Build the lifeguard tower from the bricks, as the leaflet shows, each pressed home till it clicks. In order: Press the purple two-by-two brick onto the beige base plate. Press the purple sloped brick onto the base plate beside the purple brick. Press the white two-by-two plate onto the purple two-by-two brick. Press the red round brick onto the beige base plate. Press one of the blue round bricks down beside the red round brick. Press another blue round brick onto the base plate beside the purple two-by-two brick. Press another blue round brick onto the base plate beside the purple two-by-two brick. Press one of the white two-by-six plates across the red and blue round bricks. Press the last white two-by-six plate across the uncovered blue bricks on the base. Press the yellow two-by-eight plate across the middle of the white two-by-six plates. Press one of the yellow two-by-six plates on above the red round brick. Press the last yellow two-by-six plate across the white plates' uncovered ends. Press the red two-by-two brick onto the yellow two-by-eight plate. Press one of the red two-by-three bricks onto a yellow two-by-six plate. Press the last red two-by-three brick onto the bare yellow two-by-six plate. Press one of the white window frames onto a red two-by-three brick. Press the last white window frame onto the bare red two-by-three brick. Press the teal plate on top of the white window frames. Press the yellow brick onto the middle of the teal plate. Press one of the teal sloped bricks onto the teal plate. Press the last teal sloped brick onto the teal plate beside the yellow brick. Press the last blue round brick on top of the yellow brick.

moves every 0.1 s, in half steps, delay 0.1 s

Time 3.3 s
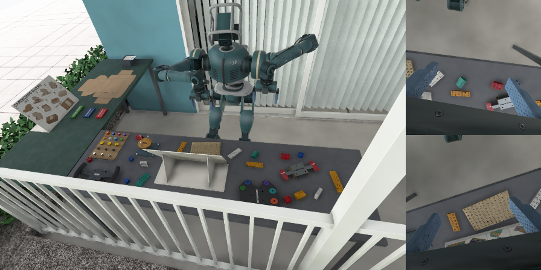C546 R466728526500600500594500467110e405684570 L558717513500600500595500468110e621656554

hold
R500494500 L500494500
R500480500e500482500 L500480500e500482500
R500464500e500464500 L500464500e500464500
R500452500e500454500 L500452500e500454500
R500450500e500452500 L500450500e500454502
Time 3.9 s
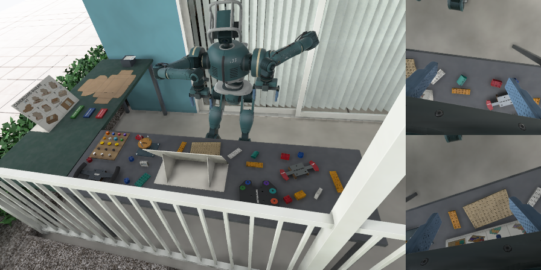C546 R466721526500600500594500467110e405678570 L558710513500600500595500468110e621650554

R500452500e500454500 L500452500e500454502
R500462500e500460500 L500462500e500458500
R500478500e498470500 L500478500e502468496
hold
hold
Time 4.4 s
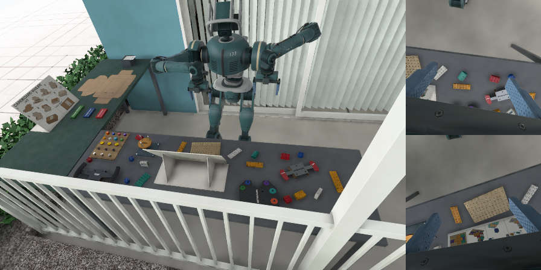C546 R466713526500600500594500467110e405668570 L558702513500600500595500468110e621641553

hold
hold
hold
hold
L502498500
L506498498500496502500
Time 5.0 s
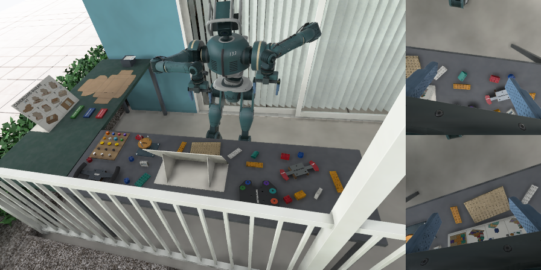C546 R466713526500600500594500467110e405669570 L558702513500600500595500468110e621641553

L512498496500494502500
L516496495500492504500e511506514
L518496493498492506500e515508519
L522496493498490506500e519512521
L526496493500486508500e521518519
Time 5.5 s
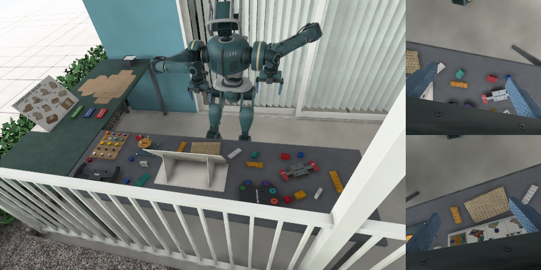C546 R466713526500600500594500467110e405669570 L562701512496600499596503474110e624643556

L528498493500484510500e525522523
L530500493500486510500e525526523
L530500493500486510500e527530523
L530502493502484512500e527534521
L528506493501484514500e527538521
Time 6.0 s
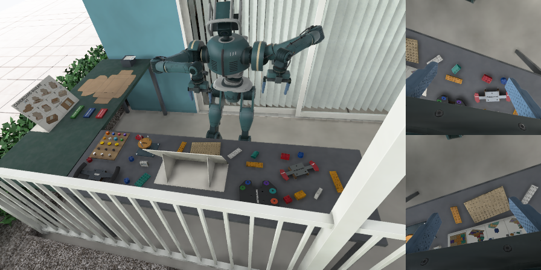C546 R466713526500600500594500467110e405669570 L569701510487599498598513487110e630650562

L524510493503486516500e525544517
L520512493503488518500e524550513
L514516495503490518500e522552511
L508518494505490518500e518556503
L500520494507492518500e514560495
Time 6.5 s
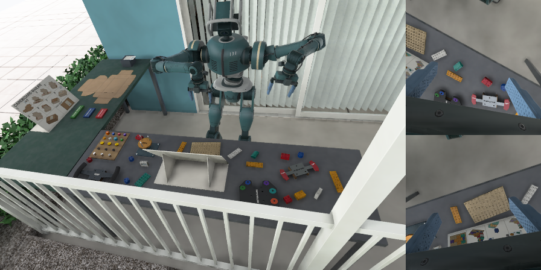C546 R466713526500600500594500467110e405669570 L574705508471596499596529499110e637662566

L492522492507496518500e508556488
L482524491505500516500e505556482
L474522491505502516500e499554474
L466520491507506514500e495550468
L460518490508508512500e490546462
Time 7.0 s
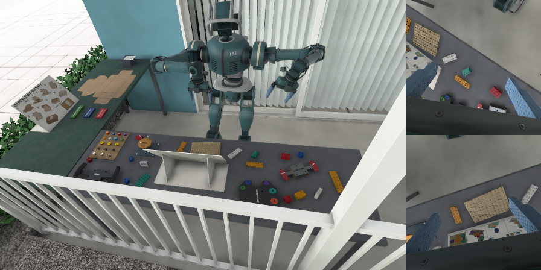C546 R466713526500600500594500467110e405669570 L570710506456590504590543502110e639677563

L454514490506510510500e484542457
Re500498502 L450510490504512508500e480530453
L448508492504514504500e476520449
L440504492502516502500e470512443
L442500494500516498500e468502443
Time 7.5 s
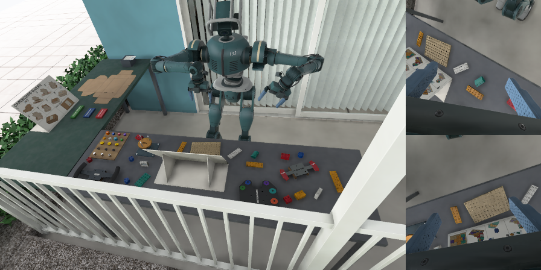C546 R466713526500600500594500467110e405668570 L557713504452586514587550495110e634687551

L448498494498516494500e468492447
L452496496498516492500e466484449
Re500500500 L456494494496516490500e466474455
L460492494495514486500e464468459
L466490495493512484500e463464463
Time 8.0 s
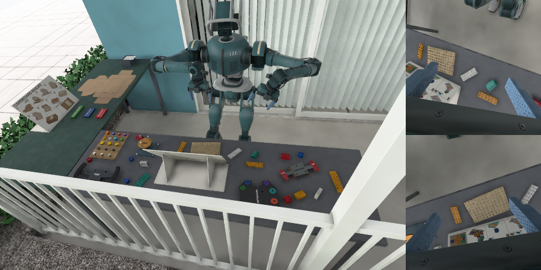C546 R466713526500600500594500467110e405668570 L544712502461590519588543481110e625684537

L472488495493510484500e465458469
L478488491493510484500e469458475
L484486491491508484500e471454481
L490486490489506482500e471452485
L494486490489504482500e474452491
